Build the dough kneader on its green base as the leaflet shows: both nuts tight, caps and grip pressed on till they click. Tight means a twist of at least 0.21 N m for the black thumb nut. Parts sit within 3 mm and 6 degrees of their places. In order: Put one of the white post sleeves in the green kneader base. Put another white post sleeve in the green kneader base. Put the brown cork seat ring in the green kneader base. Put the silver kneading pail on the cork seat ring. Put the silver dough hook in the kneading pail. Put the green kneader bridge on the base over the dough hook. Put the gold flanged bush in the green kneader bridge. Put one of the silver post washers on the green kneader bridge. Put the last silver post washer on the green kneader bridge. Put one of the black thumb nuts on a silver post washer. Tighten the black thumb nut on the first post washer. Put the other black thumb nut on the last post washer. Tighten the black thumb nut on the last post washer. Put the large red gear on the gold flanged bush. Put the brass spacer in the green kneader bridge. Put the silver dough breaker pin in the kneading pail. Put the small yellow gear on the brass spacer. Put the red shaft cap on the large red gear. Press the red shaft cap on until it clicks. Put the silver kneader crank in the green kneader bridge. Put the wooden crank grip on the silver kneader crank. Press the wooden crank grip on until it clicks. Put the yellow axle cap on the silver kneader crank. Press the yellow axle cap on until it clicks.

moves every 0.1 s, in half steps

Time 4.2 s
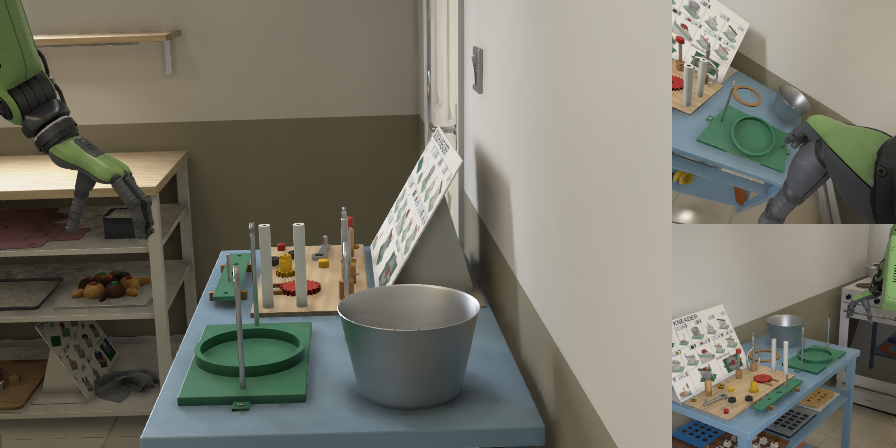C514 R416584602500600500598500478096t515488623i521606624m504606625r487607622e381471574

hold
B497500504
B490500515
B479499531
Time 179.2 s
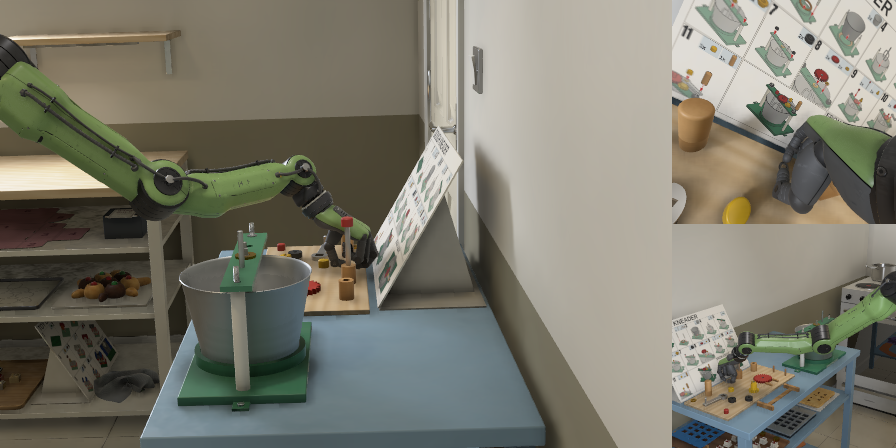C514 R505638718501600500598499480003t518533606i519559608m507544566r490541559e420586679

R498466499500506500500m500501498r500501499
R500450500500508500500
R499428502500510500500
R499408502500512500500
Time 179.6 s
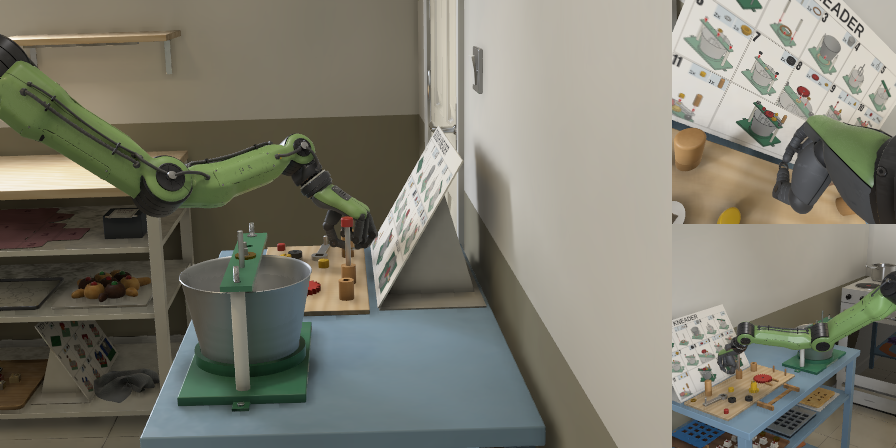C514 R505626718501600500597499474003t518533606i519559608m507544564r490542558e422585678

R498396499499512502500
R498394499499510502500
R498398499500506500500
R500400500500504500500
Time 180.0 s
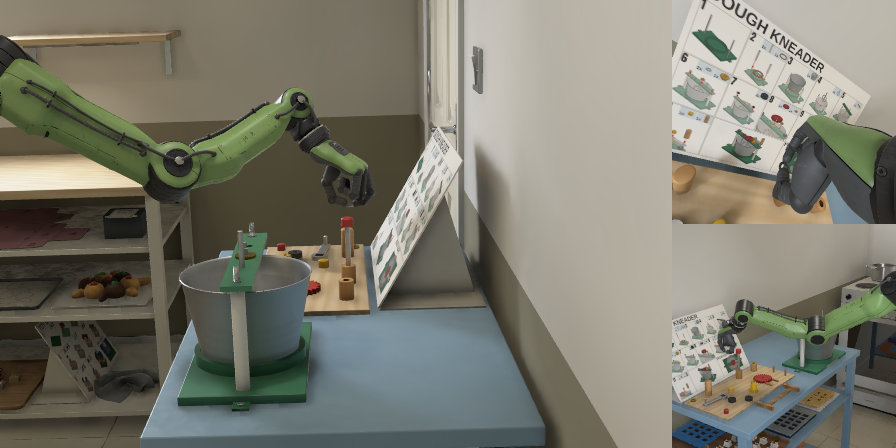C514 R505604718501600500595499468003t518533606i519559608m507545564r490542558e426579679

R500412500
R500430500
R498456499
R500480500500498500500
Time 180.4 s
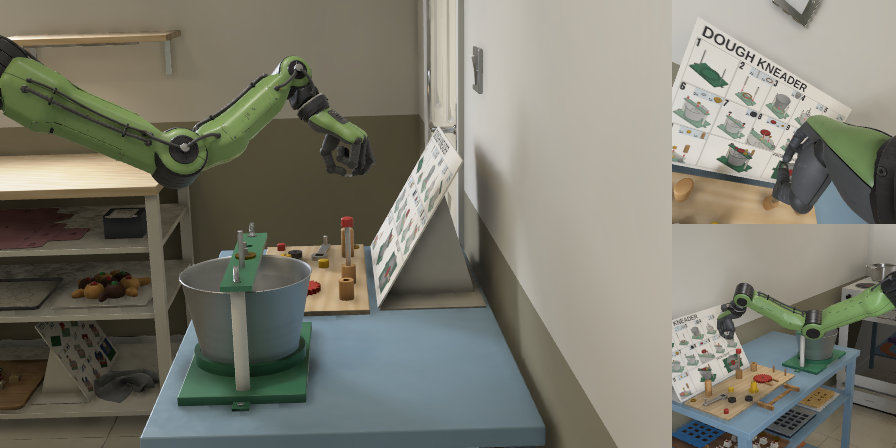C514 R505591718501600500595499468003t518533606i519559608m507545564r490542558e429573681

hold
hold
hold
B500500497
B500500490
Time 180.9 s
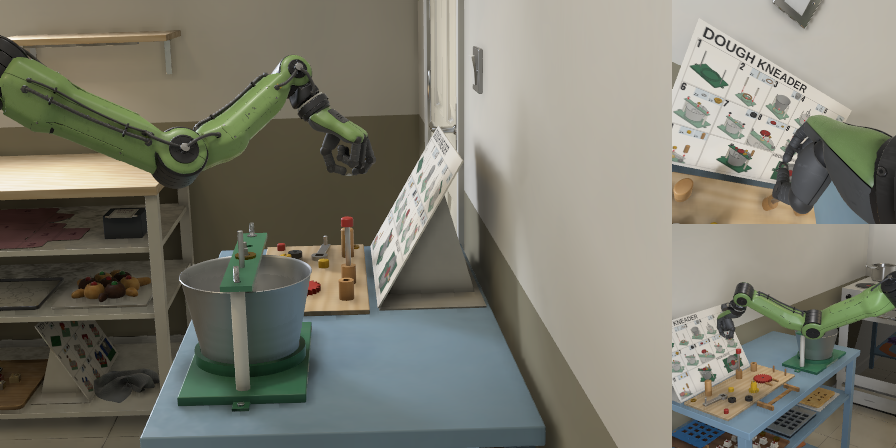C514 R505591718501600500595499468003t518533606i519559608m507545564r490542558e429573681

B500500480
R499500497 B500500469
B500500458
R499500497500500500500 B500500448
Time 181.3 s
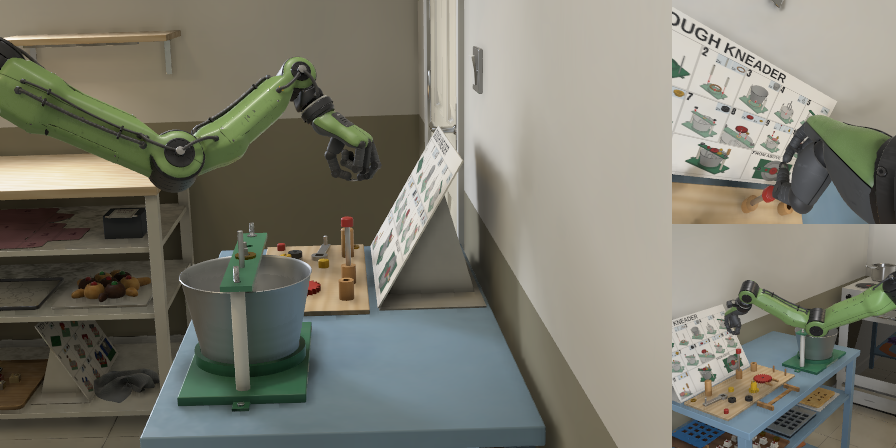C514 R508591702501600500592499460003t518533606i519559608m507545564r490542558e429573671

B500500440
R501500498 B500500434
R501498498 B500500428
B500500423
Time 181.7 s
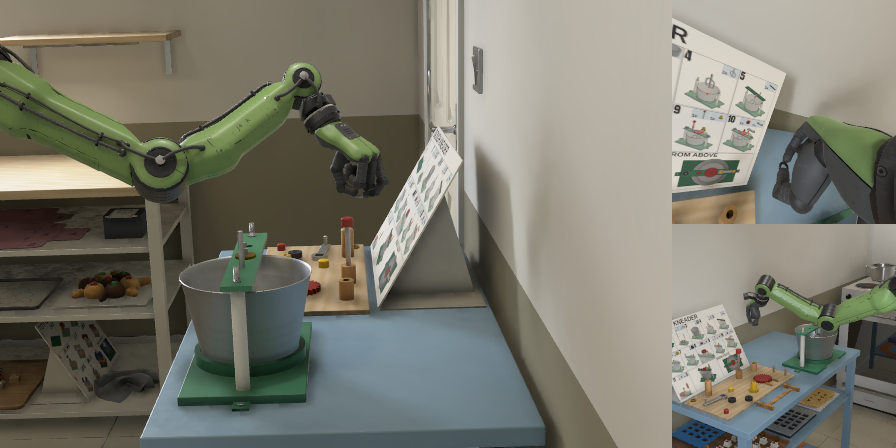C514 R509591664500600499583499444003t518533606i519559608m507545564r490542558e426573649

R498498499 B500500419
B500500418
R498500499500502500500 B499500417
B499500418
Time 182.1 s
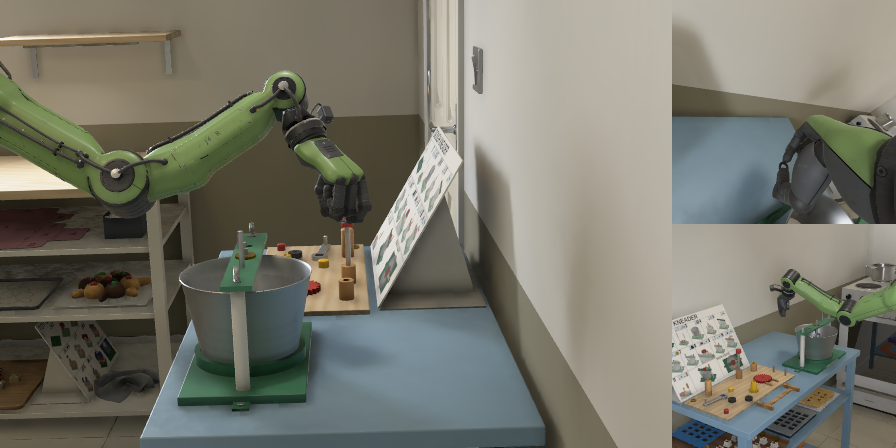C514 R500591618500600499567499425003t518533606i519559608m507545564r490542558e416573622

R499500502500500500500 B500500420
R499498502 B500500424
B500500431
B500500438
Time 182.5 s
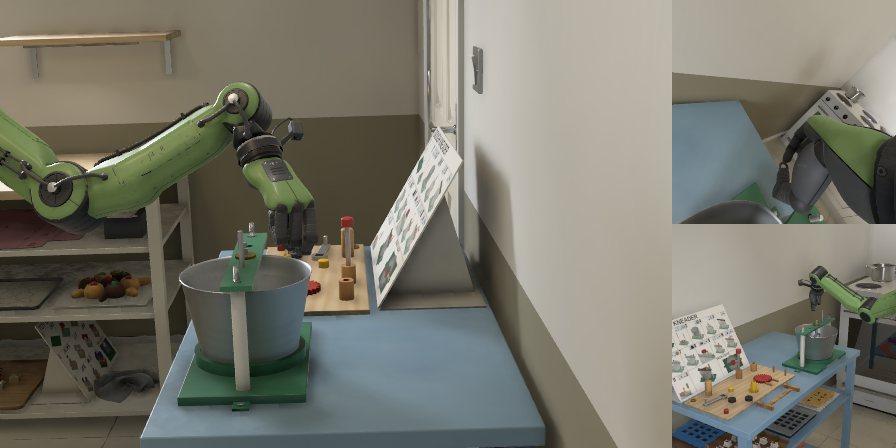C514 R482591577500600500549500413003t518533606i519559608m507545564r490542558e401572601

B500500446
R501500503 B499500454
B499500463
B500500474
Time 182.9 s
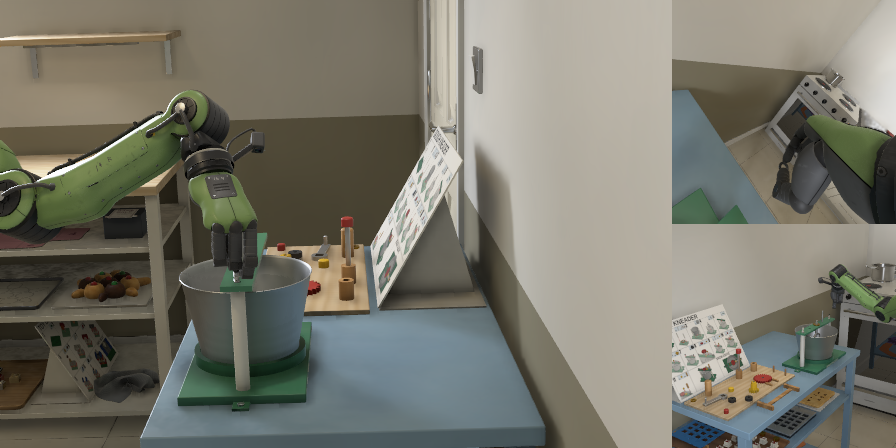C514 R466591555500600500536500407003t518533606i519559608m507545564r490542558e389573589

R501500503 B500500485
R502500504
hold
hold
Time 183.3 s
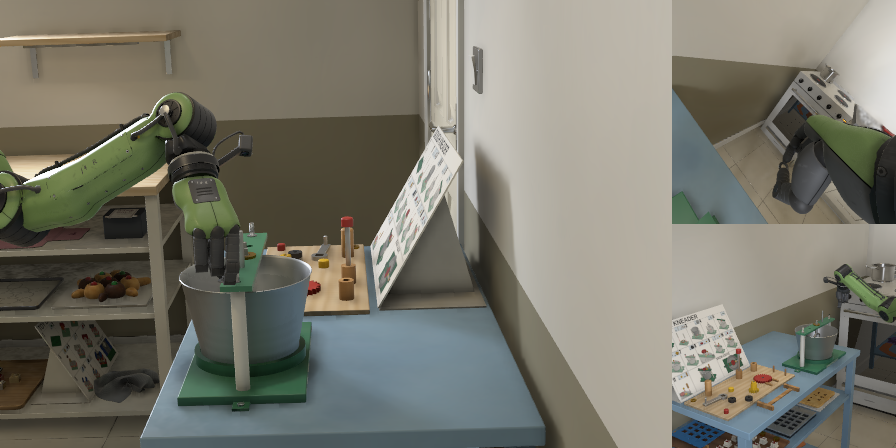C514 R463591551500600500534500406003t518533606i519559608m507545564r490542558e387573587

hold
hold
R501488520500496500500
R502476542500490500500
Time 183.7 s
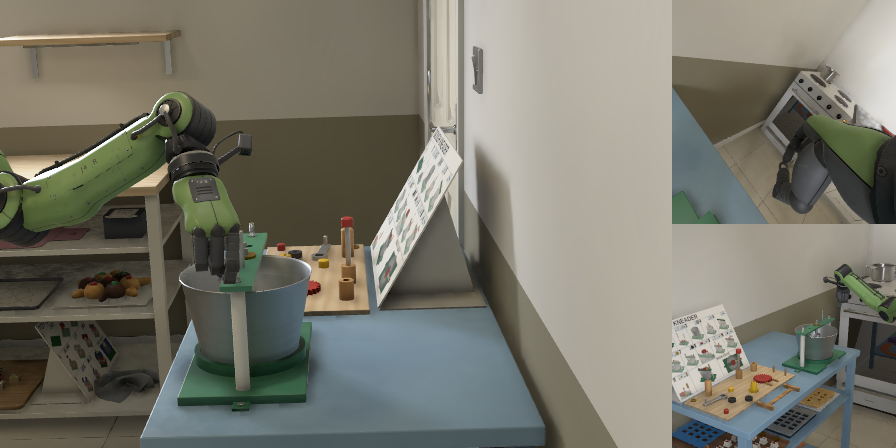C514 R463591552500600500534500406003t518533606i519559608m507545564r490542558e387573587

R503480573500482500500
R503492595500476500500
R506502599500472500500
R505504581500474500500
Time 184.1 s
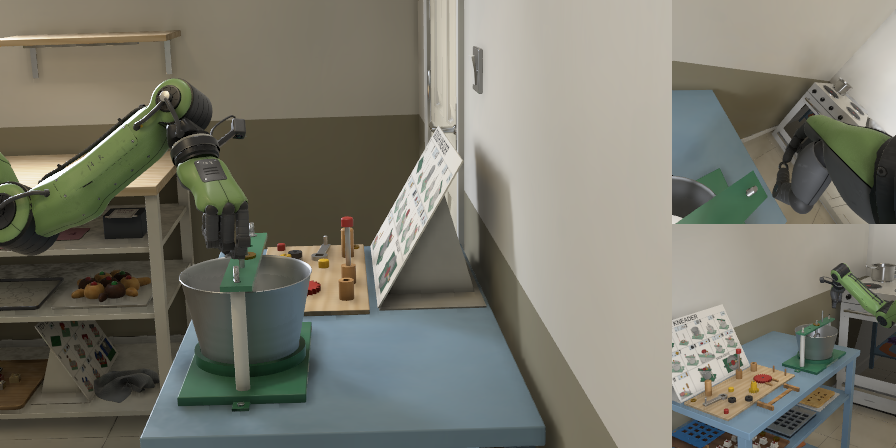C514 R464588569501600499549499413003t518533606i519559608m507545564r490542558e387578592

R503512552502484501500
R503518525502494501500
R502516508
hold
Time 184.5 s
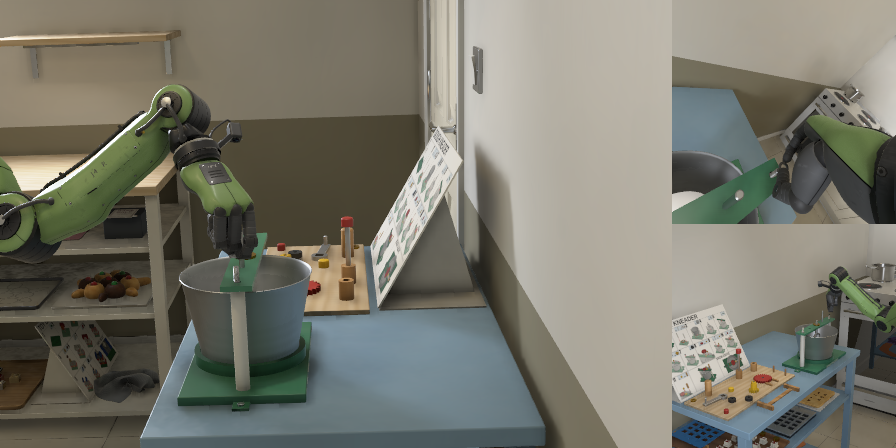C514 R464591576500600500555500417003t518533606i519559608m507545564r490542558e387582595

hold
hold
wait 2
R501506498
R499514497
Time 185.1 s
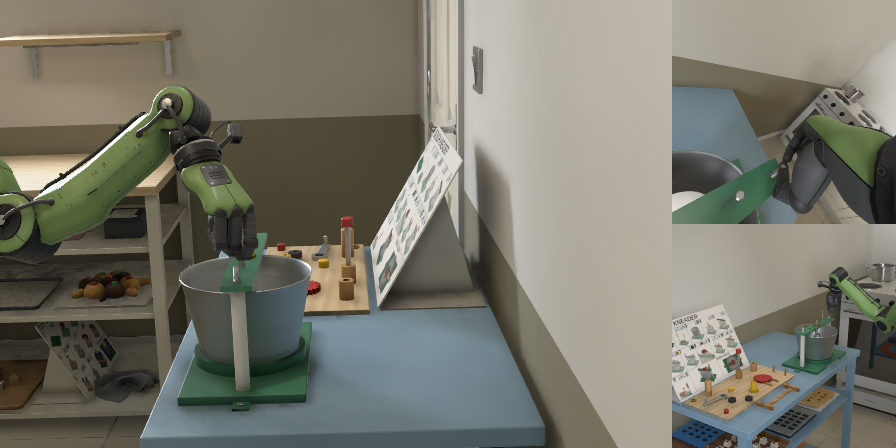C514 R464591576500600500555500417003t518533606i519559608m507545564r490542558e387582595

R498516499
R498510499
R499506502
R499506502
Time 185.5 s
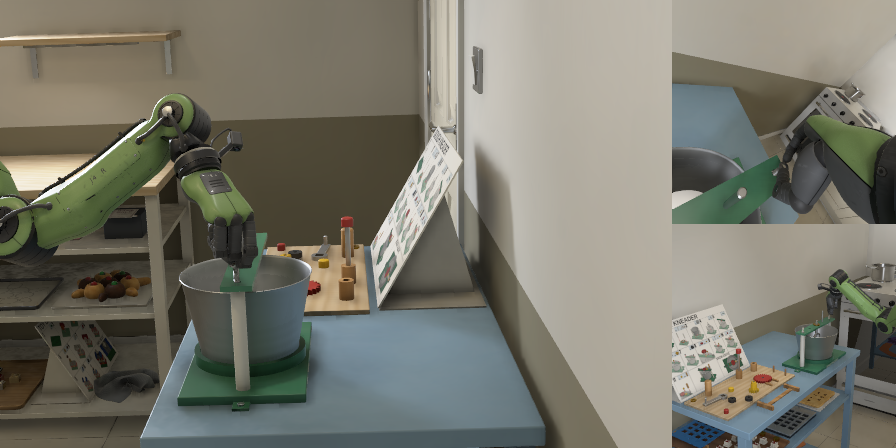C514 R464594576500600500555500416003t518533606i519559608m507545564r490542558e386583595

hold
R502502501
hold
R502500501500498500500
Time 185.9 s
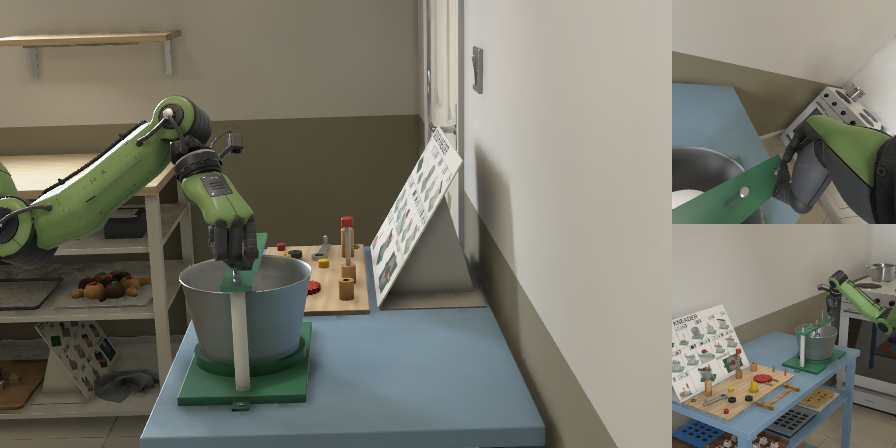C514 R464595576500600500555500417003t518534606i519558607m507545564r490542558e385583595

R502500501
R503500502
hold
R502500501
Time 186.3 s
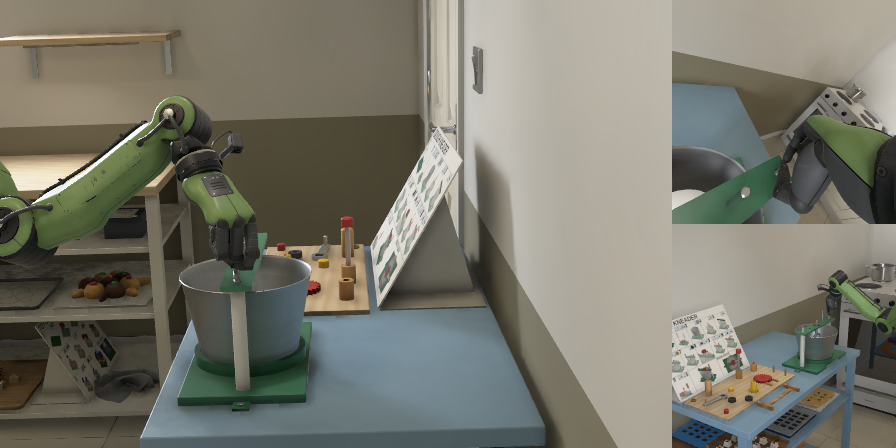C514 R464595576500600500556500417003t517534606i519558607m507545564r490542558e386583596

R500502500
R500504500
hold
hold
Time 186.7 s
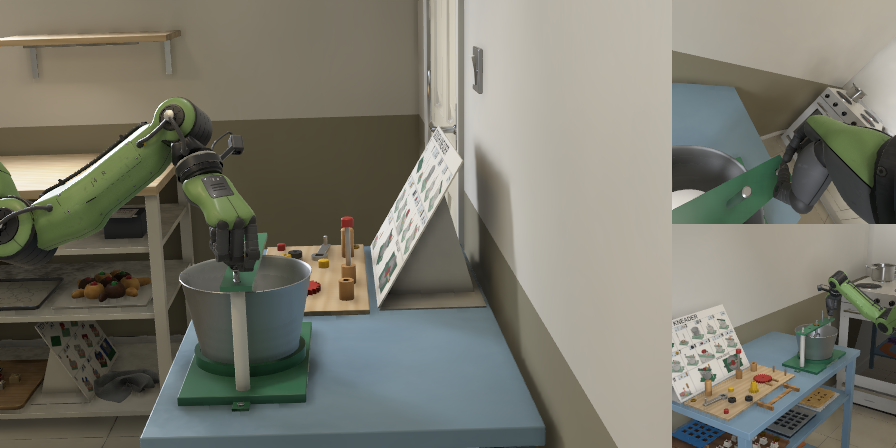C514 R464595576500600500556500417003t517534606i519558607m507545564r490542558e385583596

hold
R499506502
R497510501
R500514500t502504499i500496499r500500499
R500514500
